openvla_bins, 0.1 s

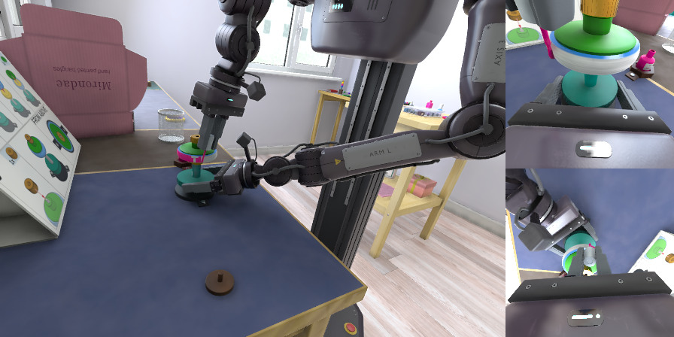R -97 -55 553, -33 87 37, -61 10 -78, 18. L -140 26 636, -96 10 26, 21 -37 91, 90. Base. Camera 1173, 12 -91 -40

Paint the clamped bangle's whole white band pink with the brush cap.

127 128 127 129 130 123 29 128 128 128 128 128 128 194 128 128 128
